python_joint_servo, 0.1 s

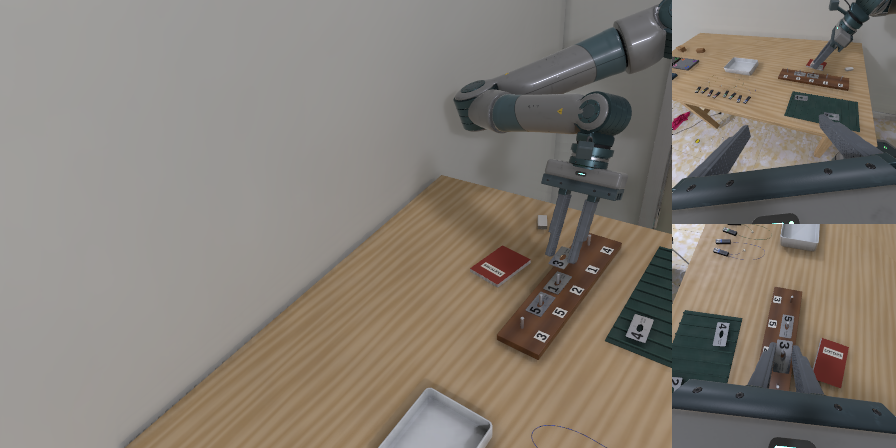R joints 54 61 -53 134 53 -96 -110, 557 -337 891, 48 -7 -88, -16 -99 0, 30. L joints 61 34 -36 103 -89 84 -18, 642 83 1035, 15 -74 -66, -97 -24 4, 128. Torso joints 643. Camera 1345 -186 1550, -62 -54 -57, -55 82 -18
right.servo_j([0.944, 1.069, -0.924, 2.333, 0.927, -1.668, -1.922])
right.gripper.move(0.030)
left.servo_j([1.071, 0.589, -0.629, 1.797, -1.559, 1.468, -0.320])
left.gripper.move(0.128)
torso.move(0.643)

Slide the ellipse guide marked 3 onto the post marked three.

right.servo_j([0.990, 1.010, -0.931, 2.145, 0.920, -1.620, -2.039])
right.gripper.move(0.027)
left.servo_j([1.071, 0.589, -0.629, 1.798, -1.558, 1.468, -0.320])
